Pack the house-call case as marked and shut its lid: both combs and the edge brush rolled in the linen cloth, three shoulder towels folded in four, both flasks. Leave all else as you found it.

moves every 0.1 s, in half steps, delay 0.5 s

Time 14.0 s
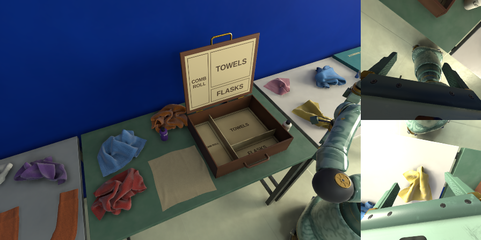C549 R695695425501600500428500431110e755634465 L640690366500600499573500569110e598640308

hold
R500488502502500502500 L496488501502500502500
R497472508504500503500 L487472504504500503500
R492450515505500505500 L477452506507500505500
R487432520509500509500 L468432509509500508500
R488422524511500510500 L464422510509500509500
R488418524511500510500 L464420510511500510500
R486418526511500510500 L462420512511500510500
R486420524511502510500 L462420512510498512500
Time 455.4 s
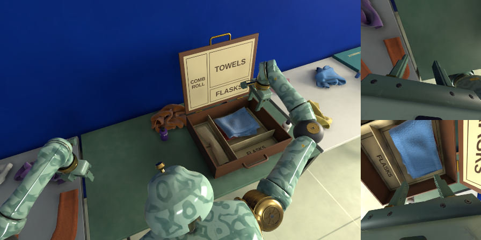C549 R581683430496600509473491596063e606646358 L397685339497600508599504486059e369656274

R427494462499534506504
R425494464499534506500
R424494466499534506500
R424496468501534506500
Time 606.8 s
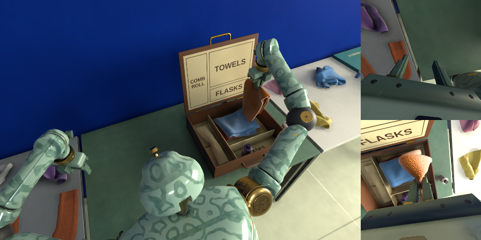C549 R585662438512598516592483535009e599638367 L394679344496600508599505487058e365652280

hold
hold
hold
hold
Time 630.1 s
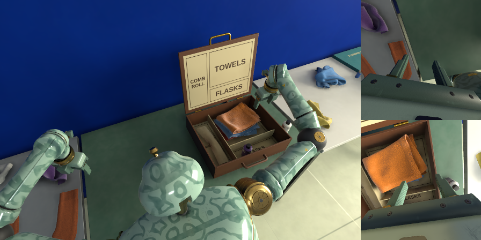C549 R595686433499599517593495536068e614659359 L394679343496600508599505487058e365652280

R540500492
R558500489496498501500
R571502487494500501500
R573504485492500501500
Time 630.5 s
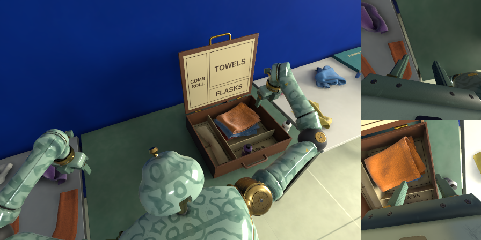C549 R596684433498598518593495536068e614659359 L394680343496600508599505487058e365652280

R569506485492500501500
R561508485494500499500
R553510486494500499500
R547512485
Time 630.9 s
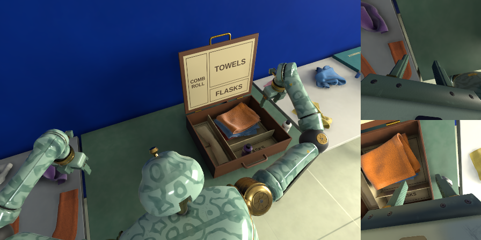C549 R603684432498599516593496537068e615659358 L394679343496600508599505487058e365652280

R539514486496500499500
R535522485
R530532487
R526542488
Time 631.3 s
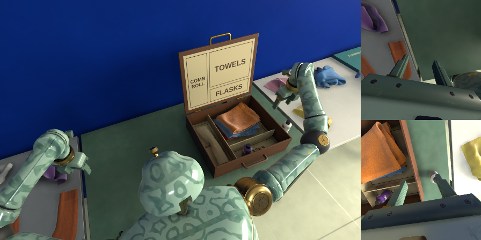C549 R618686429497599511593499537068e616660357 L394679343496600508599505487058e365652280

R522546489
R516540490
R509528491
R503514494
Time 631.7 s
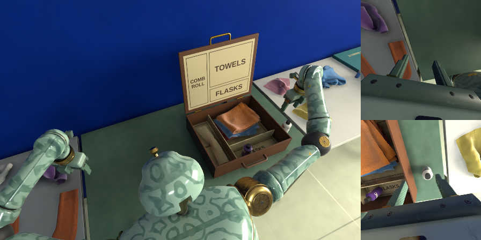C549 R627689426497600508593500537068e617661355 L394679343496600508599505487058e365652280

R500504498
hold
hold
R500506500
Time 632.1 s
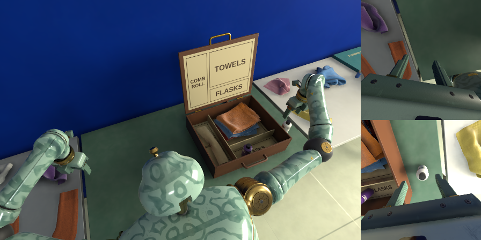C549 R632699424497600508593500537068e620666352 L394679343496600508599505487058e365652280

R500516500
R502526500
R500532500
R500536500
R502536498
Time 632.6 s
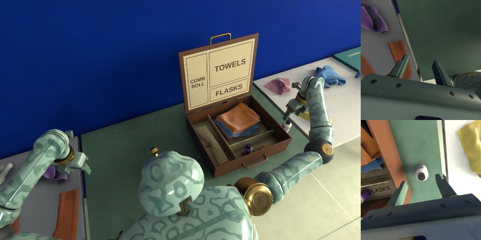C549 R632701423497600508593500537068e620667351 L394679343496600508599505487058e365652280

R502536500
R500536500
R500536500
R500534500502500500497
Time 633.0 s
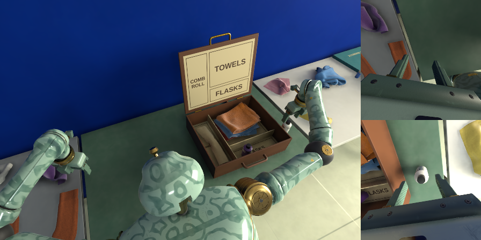C549 R632706424497600508593500537068e621669350 L394679343496600508599505487058e365652280

R500528500
R500520498
R500510498
R500502500
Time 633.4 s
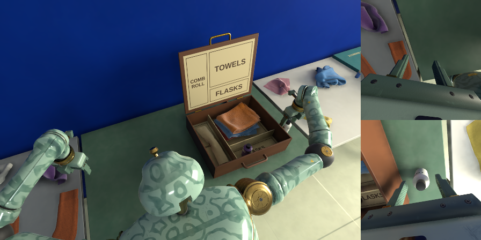C549 R632714424497600508593500537068e621671349 L394679343496600508599505487058e365652280

hold
hold
hold
hold
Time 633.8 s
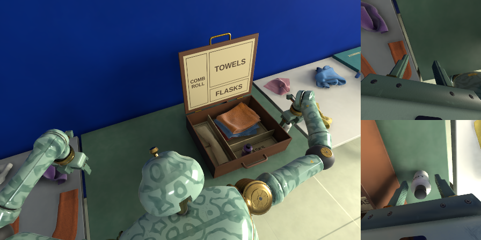C549 R632721424497600508593500537065e622672348 L394679343496600508599505487058e365652280

R500498498500500500460
R500498498500500500460
R500498500500500500460
R500500500500500500490
R500500498500500500490
R500500498500500500490
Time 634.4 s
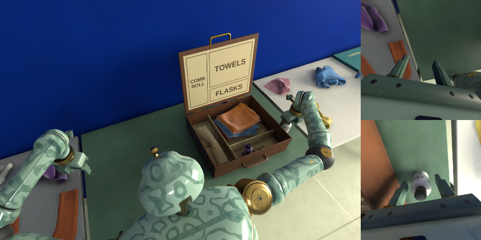C549 R632721424497600508593500537065e622672348 L394679343496600508599505487058e365652280

hold
hold
hold
hold
hold
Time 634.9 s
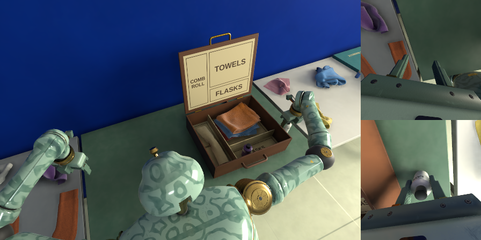C549 R632721424497600508593500537041e622672348 L394679343496600508599505487058e365652280

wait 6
Re500492502
hold
hold
hold
hold
R500502500
hold
Re500504502
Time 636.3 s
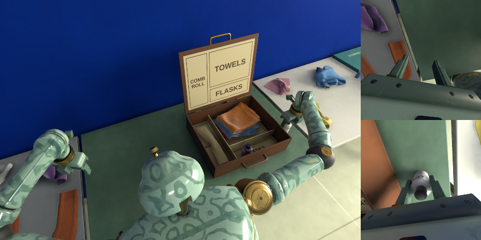C549 R632721424497600508593500537041e622671348 L394679343496600508599505487058e365651280

R500502498e502506502
Re502504500
R500502498500500502500e500500502
Re500498502
Re500500502
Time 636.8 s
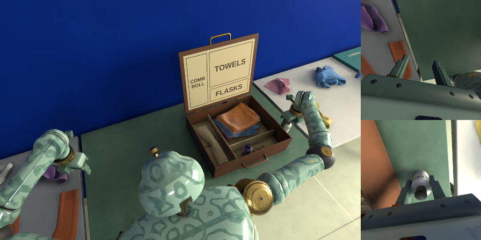C549 R632721424497600508593500537041e622671348 L394679343496600508599505487058e365651280

Re502500500
Re502500500
Re502500500
Re498442498
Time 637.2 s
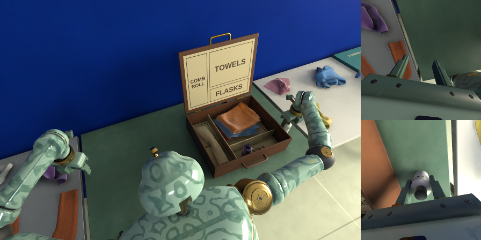C549 R632721424497600508593500537041e622672348 L394679343496600508599505487058e365652280

Re496428499
Re494412501
R500494498e500498502
R500482498e490394500
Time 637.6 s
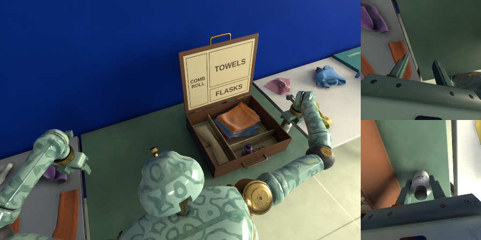C549 R632721424497600508593500537041e622671348 L394679343496600508599505487058e365652280

R500462498e497494506
R500440498e495492507
R498434498e494488509
R500440498e494488511
R500442498e491398494
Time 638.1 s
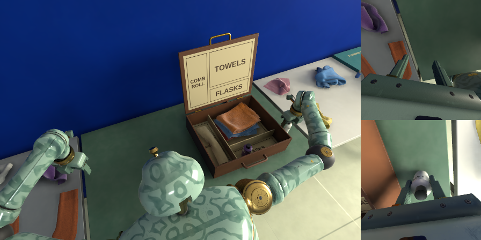C549 R632720424496600508593501537041e622671348 L394679344496600508599505487058e365652280

R501444496e494480511 Le500500500
R500436488
R488442484
R471436481
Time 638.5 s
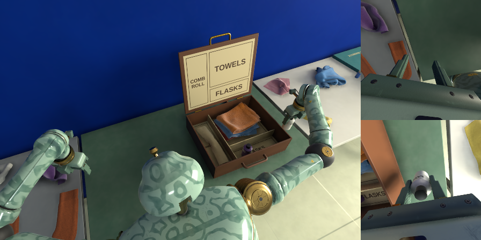C549 R632709423496600508593501537041e621670349 L394679343496600508599505487058e365652280

R459442467
R452462460e508516485
R446484457e518496462
R437498449e520494453 Le500500498
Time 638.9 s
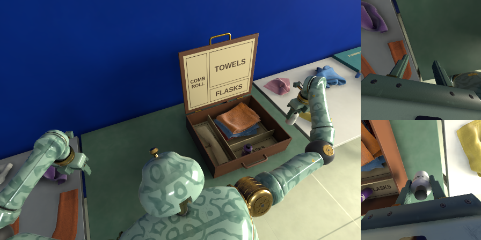C549 R632697422496600509593501537041e621667351 L394680344496600508599505487058e364652280

R422510433
R407514422
R409500423e522438410
R436504443e496330398
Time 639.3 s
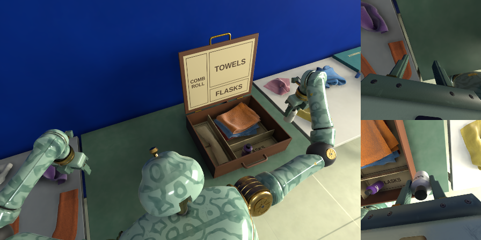C549 R623687416497600509593500537041e621667349 L394680344496600508599505487058e365652280

R449514465e470292408 Le500502500
R432514479
R417516487
R429542491
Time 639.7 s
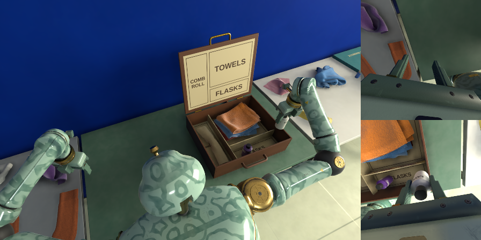C549 R609688405497600509593499537041e625668340 L394680344496600508599505487058e365652280

R472556496
R500554500
R502548498
R498544498
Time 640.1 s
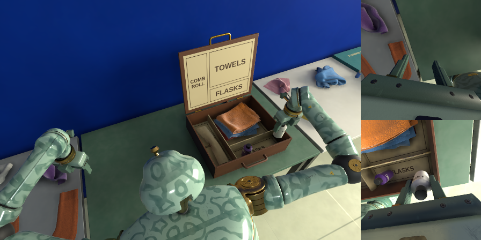C549 R606694399498600507593500537041e627653326 L395679344496600508599505487058e365652280

R500542498
R502536498
R500526498
R500512500
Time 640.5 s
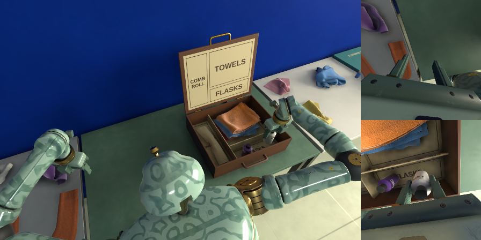C549 R599706398496600508593501537041e624645325 L395679344496600508599505487058e365652280

R500504500
hold
hold
R500504498
